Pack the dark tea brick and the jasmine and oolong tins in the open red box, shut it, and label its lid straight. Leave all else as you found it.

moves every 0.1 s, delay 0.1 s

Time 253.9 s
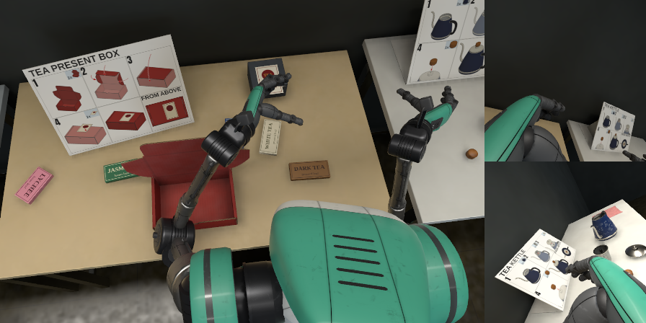C567 R610702385499539592600500501096t515488623i521606624m504606625r487607622l472604602e599758301 L522688371592531523522509403096t515512623i521394624m504394625r487393622l472396602e448745301

hold
Lm500502500
Li498500500m500519499r500511501l500502501
Li496500500m500544485r500542494l502524507
Li495500500m502555462r502563467l506554496
Lm502540457r503550448l507561468
Li498500500m502517470l505538455
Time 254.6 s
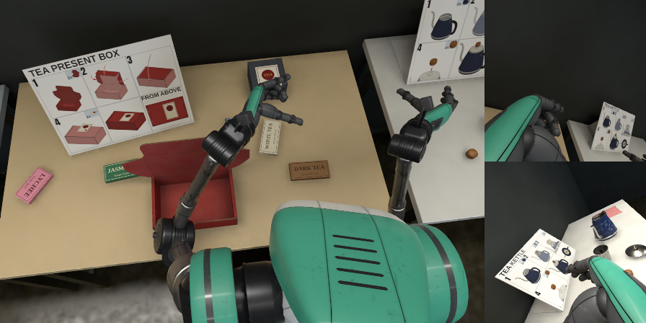C567 R610702385499539592600500501096t515488623i521606624m504606625r487607622l472604602e599758301 L522688371592531523522509403076t515512623i517395624m505448599r488450602l476439605e448745301

Ll501510465
Lm500501494l500500486
Lm500500495r500499495l501500495
Rm500498500 Ll500499497
Ri498500500m500481499r500489501l500498501 Lr500500498l501500499
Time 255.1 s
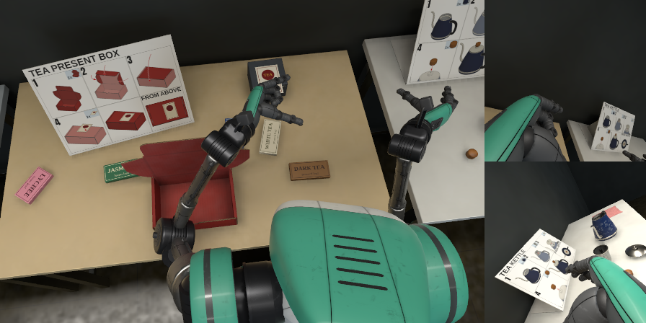C567 R610702385499539592600500501096t515488623i521606624m504606625r487607622l472604602e599758301 L522688371592531523522509403072t515512623i515395624m506457575r490460568l479462561e448745301

Ri496500500m500456485r500458494l502476507 Lr500500499l500499499
Ri495500500m502445462r502437467l506446496
Rm502460457r503450448l507439468
Ri498500500m502483470l505462455
Rl501490465
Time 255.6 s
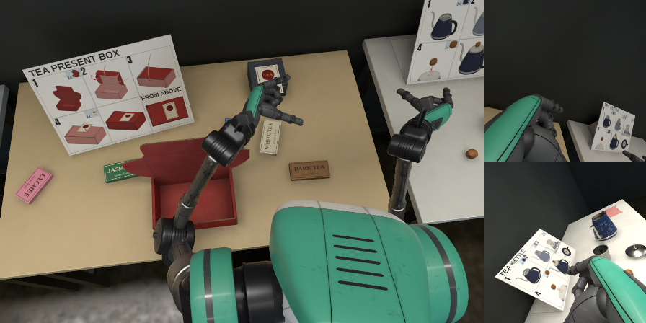C567 R610702385499539592600500501072t515488623i516604624m506545585r490540580l478541586e599758301 L522688371592531523522509403072t515512623i515394624m506457574r490460566l479461560e448745301

Rm500499494l500501487
Ri500499500m500500495r500501495l500501494
R499500501500499500500t500504501i500496501 L498501503500500501500t500495501i500504501
R499502503499496499500t500510503i500490503m500499497r500500496l501500497 L494503508500499503500i500505501
R497504506498493497500t500504501i500498501m500500499r500500499l500500499 L487506517499498506500t500492501i500508501
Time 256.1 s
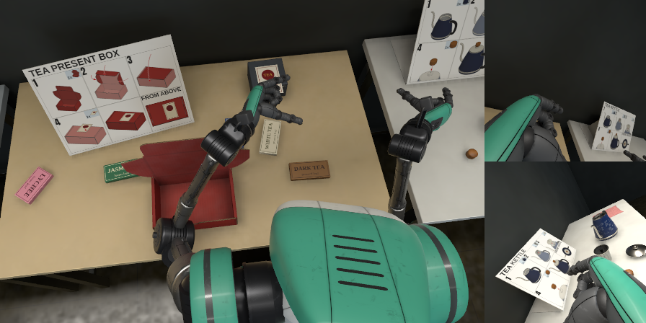C567 R610703386498539592600500502068t515490624i515602625m506543574r490540567l479539560e599758301 L522688372592532524522509403068t515509624i515397625m506457574r490460566l479461560e448745301

R496505509497489496500 L480510526498497510500t500493501i500507501
R495507511496486495500t499500500i499500500 L472513532497497512500t500494500i500506500
R495508512495483495500t500508502i500491502m500500499r500501498l500501499 L466514535497496514500t500495500i500504500
R495507511495482494500t500503500i500497500m500500501r500501500l501500500 L462513536497496514500t500499500i500501500
R496506511495482494500t500509501i500493501m500500499r500500499l501500499 L460512534497497514500t500492501i500508501m500500499r500500499l500500499
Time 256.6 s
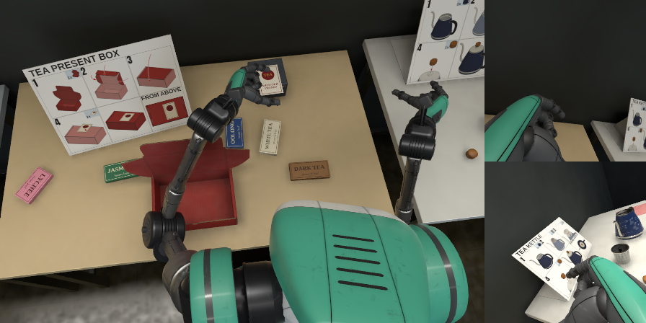C567 R607706391480546586596494526057t515497626i515595627m506543573r490541565l478539559e602759299 L508695387582551526525510404053t515500624i516407625m506457574r490460566l479461560e442739305

R497506510495482494500t500496499i500504499m500500501r500500501l500500501e517496498 L457510531496497513500t500499500i500501500m501500500r499500500l500500499
R497505510495482495500t500497499i500502499e518495500 L454509528496497512500m500500501r499500500l501500500
R497506510495482495500t500506501i500493501m500500499r500500499l500500499 L452508525495498511500m500500501r500500501l500500501
R497506510495482494500t500499499i500501499m500500501r500500501l501500500 L451506522495499511500
R497505510495482494500t500501499i500499499m500500501 L449504519495499510500
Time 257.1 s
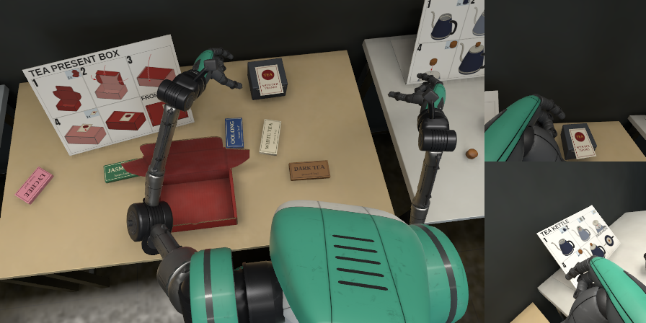C567 R605710396459557572582489556052t515501626i515591627m506543573r490540565l479539559e610756298 L484701402568569524526507404051t515499625i515408625m506457575r490460566l479461560e435729308

R497505510495482494500m500500501r500500501l500500501 L448503516496499509500
R497506510495482494500t500502499 L446502512496500508500
R496507510495483494500t500506501i500494501m500500499r500500499l500500499 L445500509495501507500
R495506510495483495500t500501500i500499500m500501500r499500500l501500500 L449499505495501506500
R494507509495482495500i500501500m501500500l501500500 L457499503497501505500
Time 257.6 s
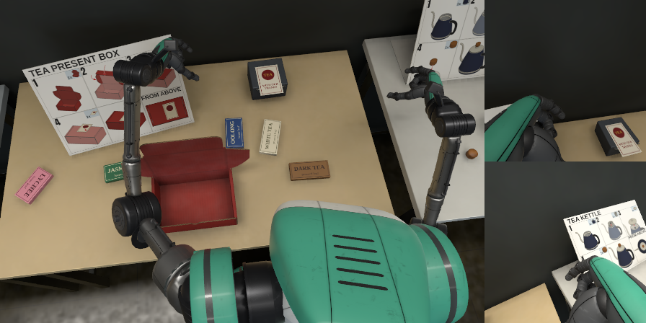C567 R602714400446568550559487580049t515503625i515590626m506543574r490540566l479539559e617752302 L456703409557580516525502403052t515499625i515408625m506457575r490460567l478461560e430718310

R494507509495482495500m500500501l500500501 L468499501498501503500
R494507509495482494500 L480499500
R494507509495482494500 L490499499499500501500
R494507509496483494500r501500500
R494507510496483495500m500500499 L500499500
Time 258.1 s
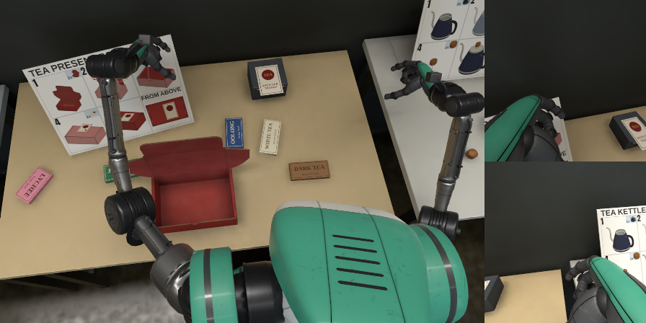C567 R599718404441577525529491595052t515501624i515592626m506544575r490540566l479539560e622745308 L444703409554583513523500403052t515499625i515408625m506457575r490460567l478461560e428713310

R493507509495482495500
R493506509495483495500
R493506508496485495500
R495505506497488496500
R497503504498492497500
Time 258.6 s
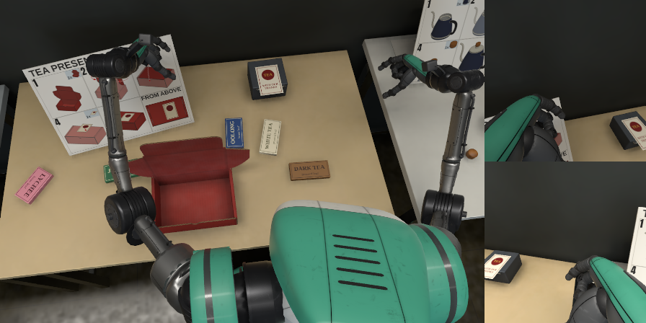C567 R595722408444583501499498600052t515501624i515592626m506544574r490540566l479539560e624736317 L444703409554583513523500403052t515499625i515408625m506457575r490460567l478461560e428712310

R498501502499496498500
R499500501
hold
R500500500500500500500
hold
B498502500
B494507500
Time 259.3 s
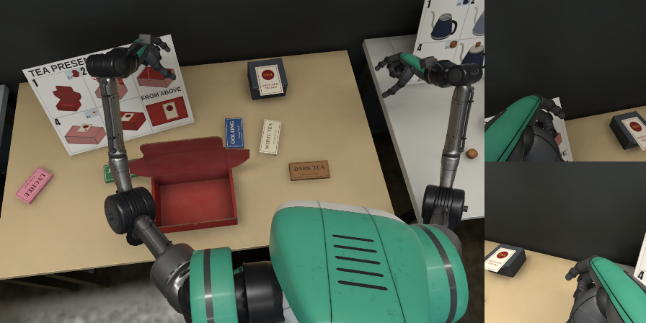C567 R594723409446584496493500600052t515501624i515592626m506544574r490540566l479539560e624734320 L444703409554583513523500403052t515499625i515408625m506457575r490460567l478461560e428712310

B489514500
R498497497 B483521500
B478527500
B474532500
B470536500
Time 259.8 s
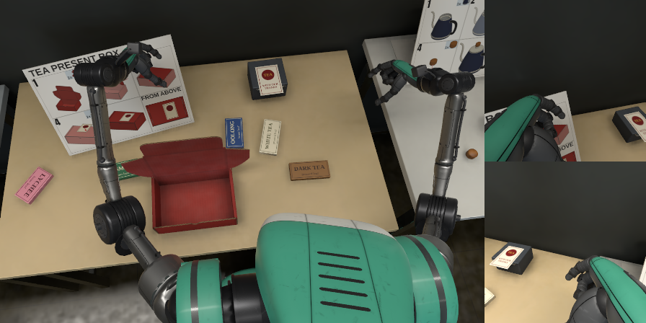C567 R587723401446584496493500600052t515501624i515592626m506544574r490540566l479539560e616734312 L437703402554583513523500403052t515499625i515408625m506457575r490460567l478461560e420712303

B467540500
B465543500
B464544500
B464543500
B465542500
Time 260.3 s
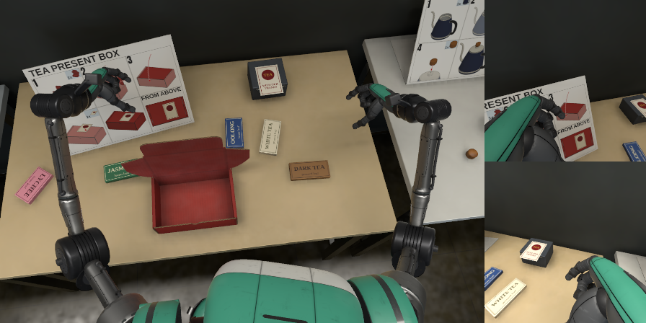C567 R568723382446584496493500600052t515501624i515592626m506544574r490540566l479539560e598734293 L418703382554583513523500403052t515499625i515408625m506457575r490460567l478461560e402712283

B468540500
B471536500
B475531500
B479525500
B485518500
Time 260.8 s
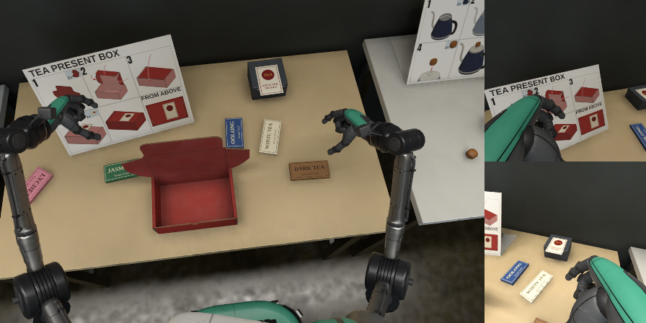C567 R551722363446584496493500600052t515501624i515592626m506544574r490540566l479539560e580734274 L400703363554583513523500403052t515499625i515408625m506457575r490460567l478461560e384712265

B490511500
hold
hold
hold
hold
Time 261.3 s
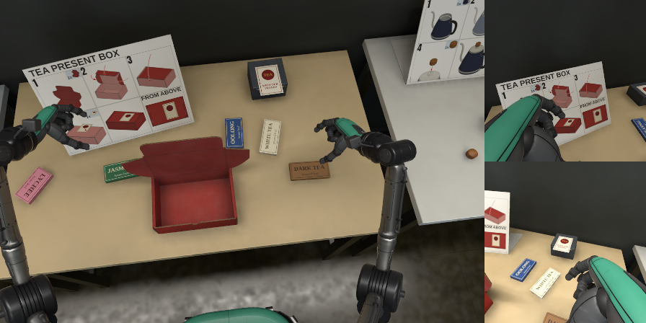C567 R546723358446584496493500600052t515501624i515592626m506544574r490540566l479539560e575734269 L395703358554583513523500403052t515499625i515408625m506457575r490460567l478461560e379712260

hold
hold
hold
hold
R500501500 L500501500
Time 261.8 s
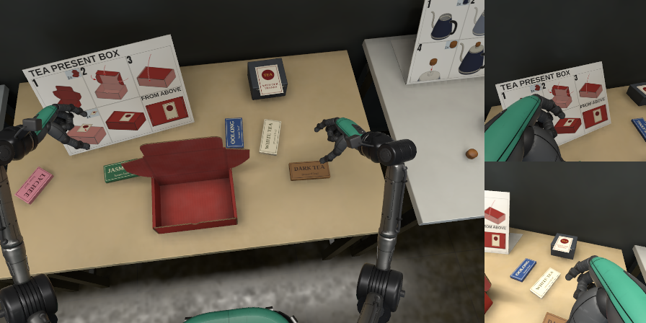C567 R546723358446584496493500600052t515501624i515592626m506544574r490540566l479539560e575734269 L396703358554583513523500403052t515499625i515408625m506457575r490460567l478461560e379712260

R500507500e502506500 L500507500e502509503
R500516500e504515501 L500516501e503521506
R500526501499500500500e506524501 L500527502499500500500e503531507
R500529502e506527501 L500530502e501534507
R500527501e506526501 L500528501e500533506
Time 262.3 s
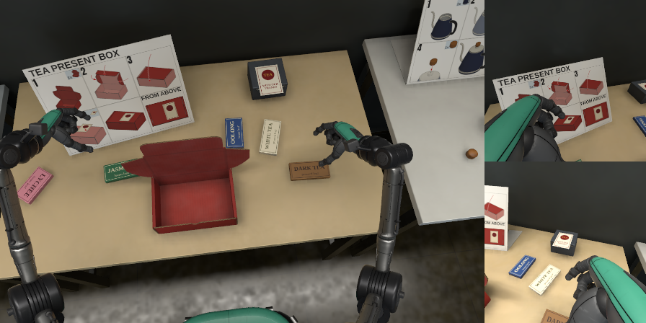C567 R546729358446584496493501600052t515501624i515592626m506544574r490540566l479539560e577739269 L396709359554583513523500403052t515499625i515408625m506457575r490460567l478461560e380720261

R500522499e506524502 L500522499e499530506
R500517499e506523503 L500517498e499527507
R500515499e507522504 L500515498e499526508
R500510499e507519506 L500509499e499523510
R500502499e506509504 L500501498501500500500e500512507
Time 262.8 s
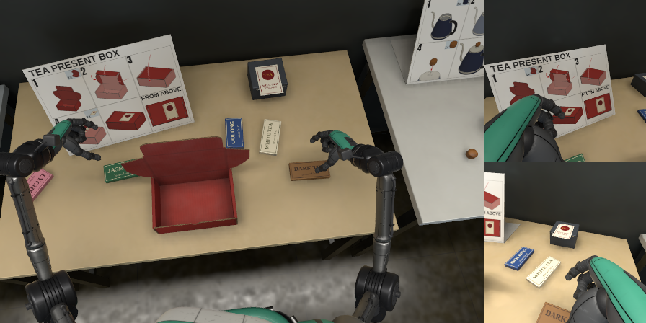C567 R546741359446584496493500600052t515501624i515592626m506544574r490540566l479539560e580752270 L396722359554583513524499403052t515499625i515408625m506457575r490460567l478461560e380736265

R500497498501500500500 L500496498r500500499
hold
R500501498
hold
R500503502 L500503502
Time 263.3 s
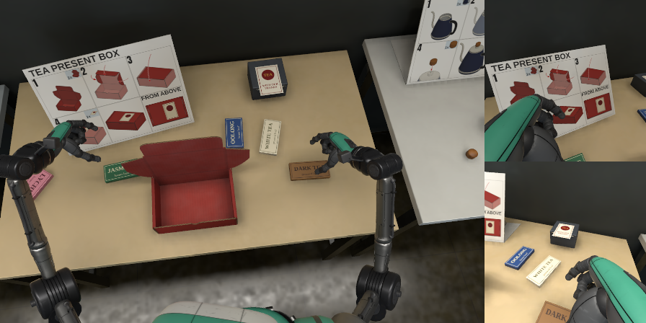C567 R546741358446584497493500600052t515501624i515592626m506544574r490540566l479539560e582755271 L396721358554583514524501403052t515499625i515408625m506457575r490460566l478461560e380739266

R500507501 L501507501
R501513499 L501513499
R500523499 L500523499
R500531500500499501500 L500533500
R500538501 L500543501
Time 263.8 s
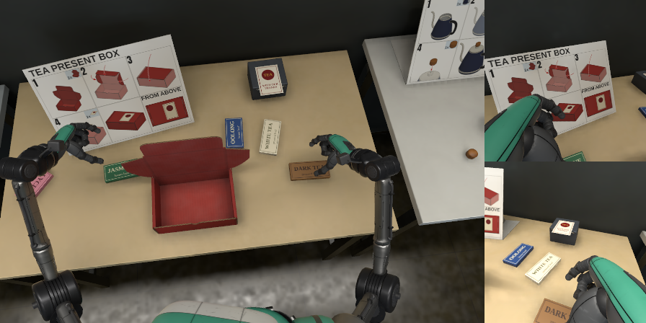C567 R547747358446584497493500600052t515501624i515592626m506544574r490540566l479539560e581757269 L396727358554583513523500403052t515499625i516408625m506457575r490460566l478461560e380742265

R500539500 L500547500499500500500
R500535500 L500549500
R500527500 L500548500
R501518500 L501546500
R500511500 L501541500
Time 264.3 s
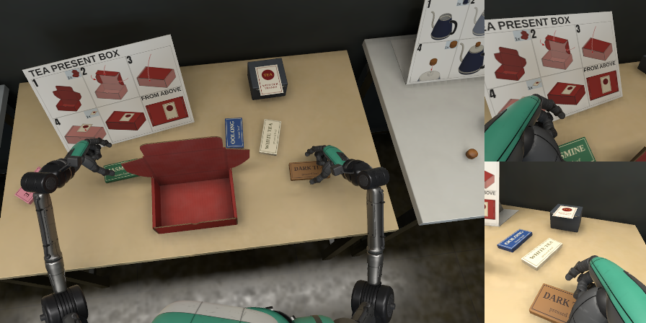C567 R546765359445584496492500600052t515501624i515592626m506544574r490540566l479539560e580764262 L396751358554583512523499403052t515499625i515408625m506457575r490460566l478461560e381754257

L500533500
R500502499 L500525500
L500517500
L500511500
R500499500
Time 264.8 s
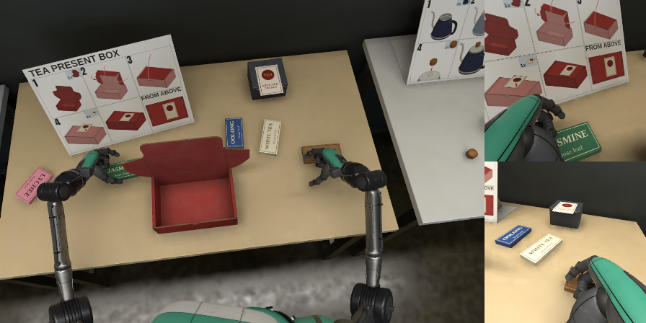C567 R547768358446584496492500600052t515501624i515592626m506544574r490540566l479539560e579765261 L396767358554583512523499403052t515499625i515408625m506457575r490460566l478461560e383760252

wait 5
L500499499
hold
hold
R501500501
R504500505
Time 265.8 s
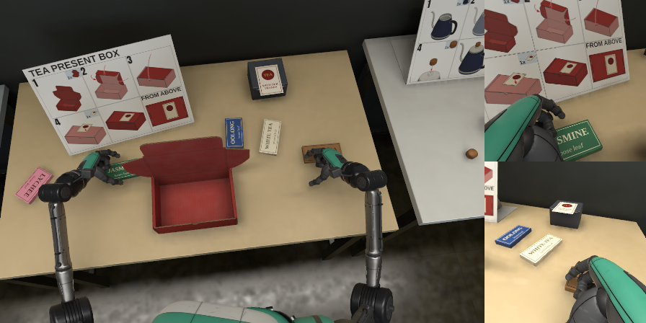C567 R547768358446584496492500600052t515501624i515592626m506544574r490540566l479539560e579765261 L396768358554583512523499403052t515499625i515408625m506457575r490460566l478461560e383760251

R508499511
R514499520499499501500
R520499528
R523499531500499501500
R522499530
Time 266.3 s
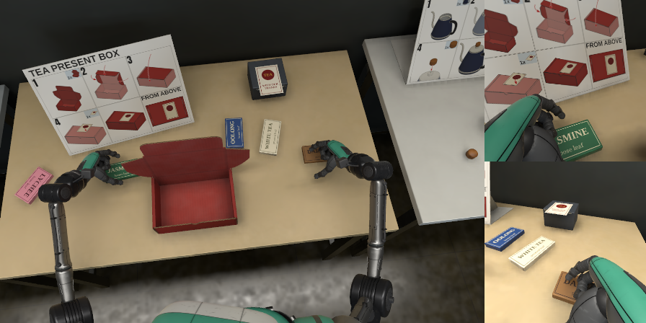C567 R552768366445583494491501600052t515501624i515592626m506544574r490540566l479539560e579760268 L396768358554583512523499403052t515499625i515408625m506457575r490460566l478461560e383760251

R517499524501500500500
R512499516501500500500
R506499508
hold
R500500500
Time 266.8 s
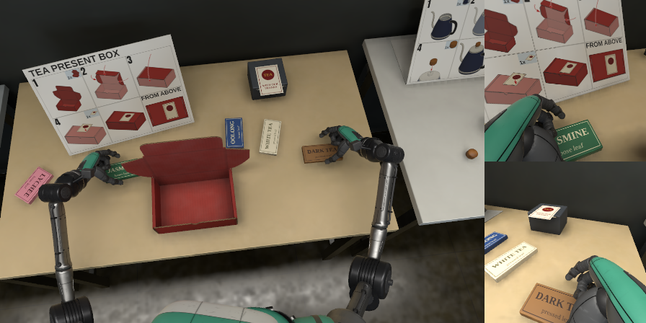C567 R560767377444582494490500599052t515501624i515592626m506544574r490540566l479539560e577753277 L396768358554583512523499403052t515499625i515408625m506457575r490460566l478461560e383760251

hold
hold
R500502500
R500506499t500503500i500498500
R499510499t500505500i500493500
R499513499t500507500i500489500
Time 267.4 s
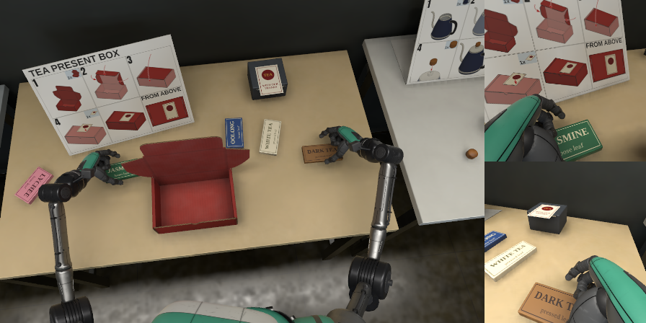C567 R560769377444583494490500600050t515503624i515591626m506544574r490540566l479539560e577754277 L396768358554583512523499403052t515499625i515408625m506457575r490460566l478461560e383760251

R499513499t500511500i500489500
R500511499t500501500i500500499l500500499
R500508500t500510499i500492499m500500499r500500499
R500505500t501522497i502479497m500500497r500500497l500500497
R500503500t501536492i503467492m500500497l501500497
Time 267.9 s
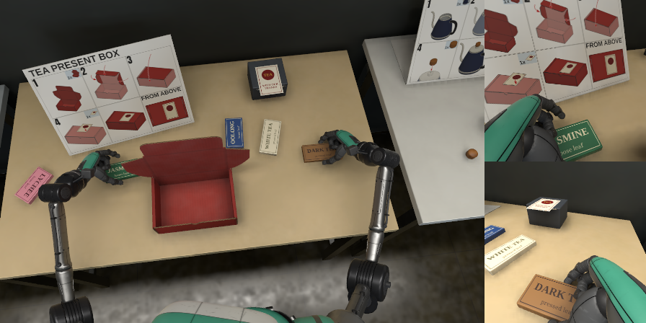C567 R560774376444583495490500600036t517511624i515580625m506544573r491540566l479539559e576756275 L396768358554583512523499403052t515499625i515408625m506457575r490460566l478461560e383760251

R500503500m500500497r500500497
Rt501534492i504468492m500500497r499500497l501501497
R500503500500500500500t501531493i504471493m500500497
Rt500526495i503476495m500500497r500500497l500500498
R499500500t498522496i501479496m500500497r500501497l500500498
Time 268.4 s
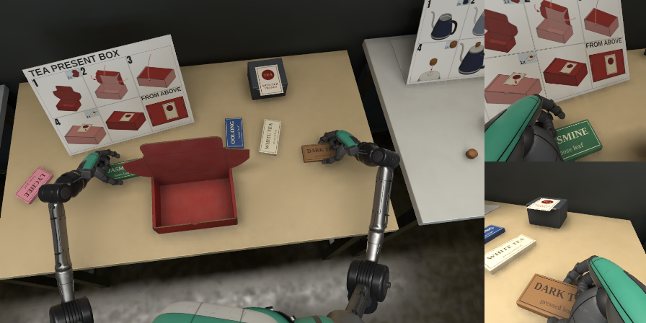C567 R560775376444583495490500600034t518513624i516579625m506544568r490540561l479540555e576756275 L396768358554583512523499403052t515499625i515408625m506457575r490460566l478461560e383760251

R499496500t498520497i501481497m500500497l500500498
R497489498t499518498i501483498m500500497r500501497l500501498
R493481494t500517498i501484498l500501498
R484476486t502516498m500501498r500501498
R475475480t502517498i501482497l500501499
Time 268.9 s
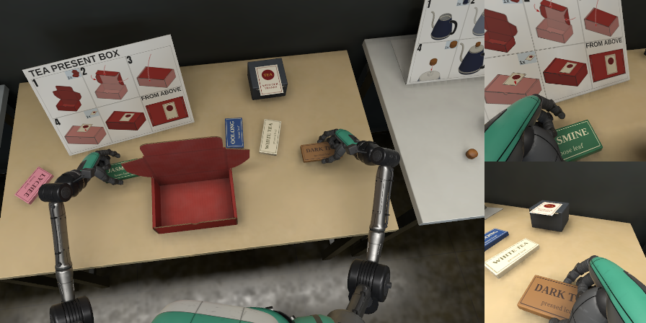C567 R558770375444583495490500600035t515512624i515580625m506544564r490541557l478541552e576756275 L396768358554583512523499403052t515499625i515408625m506457575r490460566l478461560e383761251

R466478473500499500500t502519498i502481497r499501499
R460480469t502520498i502480497r499501499
R457482467t502521497
R457482467499498501500i502479497
R457483468
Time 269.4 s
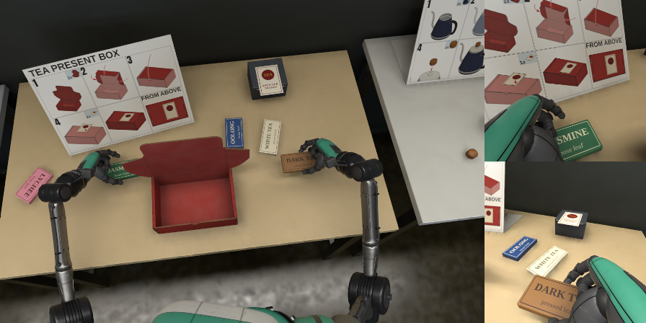C567 R539759361445583495490499599035t516513624i515580625m506545563r490543556l478542551e578761267 L396768358554583512523499403052t515499625i515408625m506457575r490460566l478461560e383760251

R455485469i502479496
R453488471
R451490473500499501500
R450492475
R449494478
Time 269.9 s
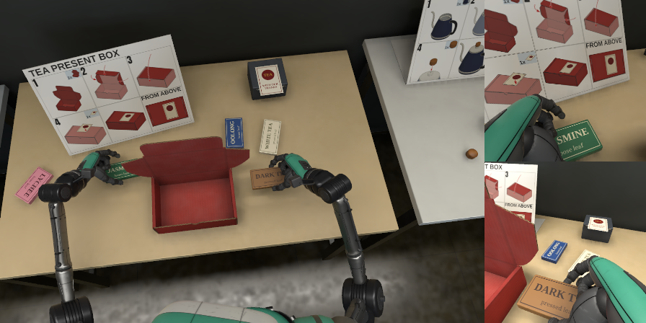C567 R514752346444583494488500599035t516512624i515579625m506545563r489543556l478542551e574766265 L396768358554583512523499403052t515499625i515408625m506457575r490460566l478461560e383760251

R447496482i502480497
R446497485
R446498487e470505515
R446498489
R445498489
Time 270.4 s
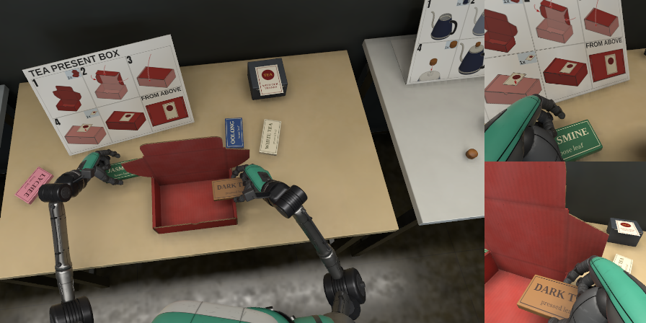C567 R486751338444583493488500599035t516512624i516580626m506545563r489543556l478542551e563768271 L396768358554583512523499403052t515499625i515408625m506457575r490460566l478461560e383761251

R446498490
R449498490
R455499491
R467499493
R479499495
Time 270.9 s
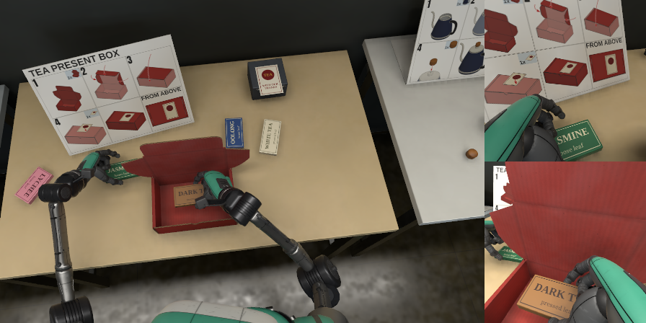C567 R460751333444583493488500599035t516512624i516580626m506545563r489543556l478542551e546768278 L396768358554583512523499403052t515499625i515408625m506457575r490460566l478461560e383761251

R490499498
hold
hold
hold
R501505500
R501512500t503521497i501480496
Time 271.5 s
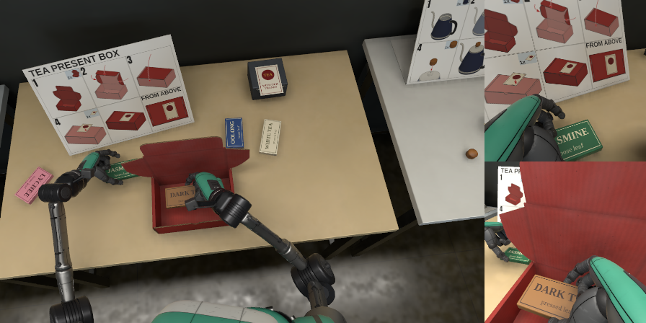C567 R456751333444583493488500599035t516512624i516580626m506545563r489543556l478542551e542767279 L396768358554583512523499403052t515499625i515408625m506457575r490460566l478461560e383761251

R500521500
R500528501
R500532501
R501533501
R501529501
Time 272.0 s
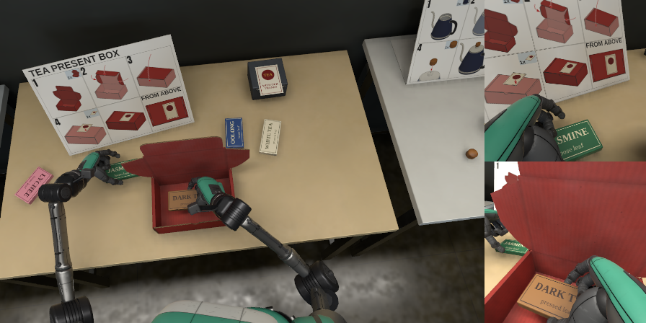C567 R456762333444583493488500599035t517512625i514579625m506545563r489543556l478542551e545772274 L396768358554583512523499403052t515499625i515408625m506457575r490460566l478461560e383761251

R500524500t500515498i502486498
R500516500t500505500i501495500
R500509500t500499500i500501500
R500504500t500499500
Rt501498500i500502500
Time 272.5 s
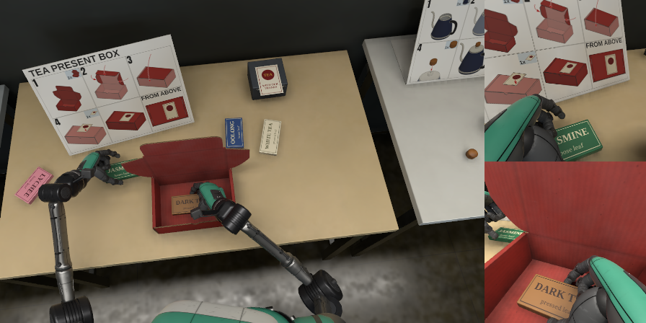C567 R456773333444583493488500599037t517511625i515581625m506545563r489543556l478542551e548775268 L396768358554583512523499403052t515499625i515408625m506457575r490460566l478461560e383761251

Rt500498500i500502500
R501501500t500495500i500506500m500500502r500499501l500499501
Rt498491500i500511500m500499506r500499502
R500501500t497491500i500512500m500500506r500498506l501498505
R500501500500500499500t496492499i500509499m500500506r500499504l501499504
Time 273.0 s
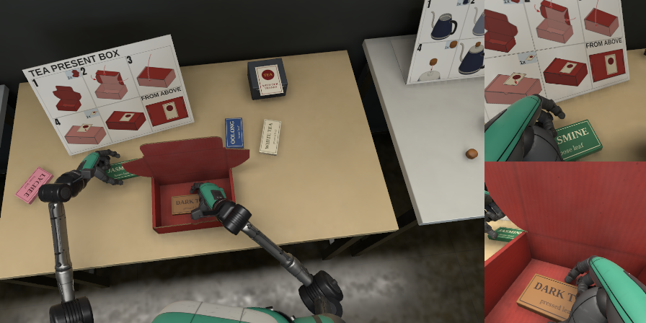C567 R457774333444583493488500599047t518504625i515590625m506544567r490542557l478541552e548775268 L396768358554583512523499403052t515499625i515408625m506457575r490460566l478461560e383761251

Ri500501500m500500505
Rt495496499i500497500m500499504r500500502l501499503
Rt495498499
Rm500500502r500500502
Rt495499499i500499500m500500501r500500502l500500502
R500500499t495500500r500500502 L500500500
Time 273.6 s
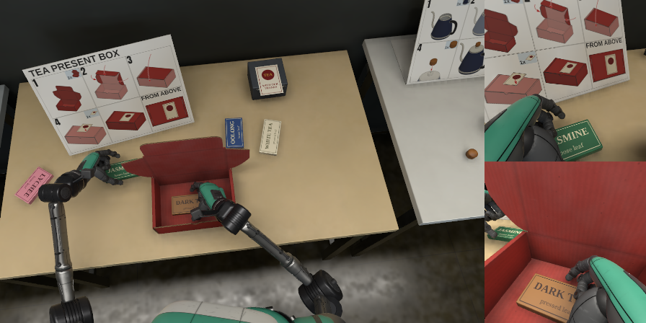C567 R457774333445583493488500599053t516500624i515591625m506543574r490541563l479539558e548775268 L396768358554583512523499403052t515499625i515408625m506457575r490460566l478461560e383761251

R500493499t495501500r500500502 L500502502
R500485500r500500502 L500505503500499500500t500498500i500503500
R500471500t499502500 L500509504500499501500t500496500i500505500
R500461500t503502500e493487519 L500513503499499501500t500493500i500508500
R502456500 L501513502t500489500i500511500
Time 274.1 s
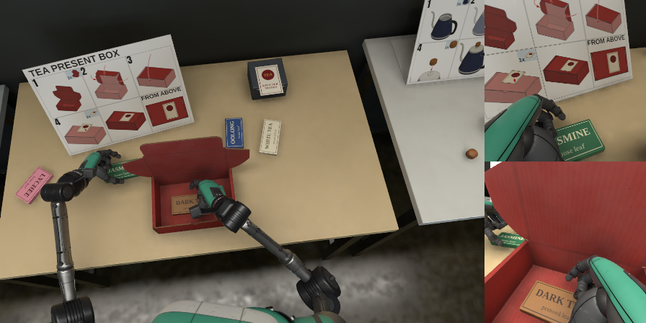C567 R457765333445583493488500599051t512501624i515591625m506543574r490540566l479539559e546774271 L396771360553584513524499403047t515496625i516412625m506457575r490460566l478461560e383761252

R506459500501499499500 L501512501t500489500i500505500
R517468502504495497500 L500509500t500497500i500505500
R528478504506491495500 L500505499t500497500i500506500m500500499l501500499
R539488506508489493500 L500502500t500484498i501520497m500500497r500500498l501500498
R542492506508488493500 Lt501470494i503531493r500500497l501500497
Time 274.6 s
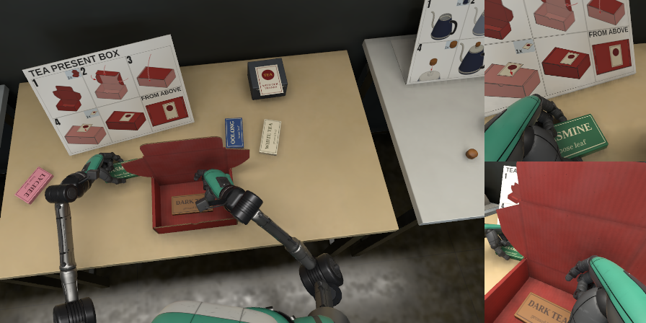C567 R465749335449586494480495598050t515503624i515591625m506543574r490540566l479539559e548766279 L396775360553584512524499403036t516489625i515419625m506457574r490460566l479461560e384762251

R534496505507489494500 Lt501466492i503533491m500500497r500500497
R523497503505492496500 Li503533491m500500497r500500497l501500497
R512499502 Lt501469493i503531492m500500497r500500497
Lt501473495i503528494m500500497r500500497l500500498
Lt501477496i503524495m500500497r500500497l500500498
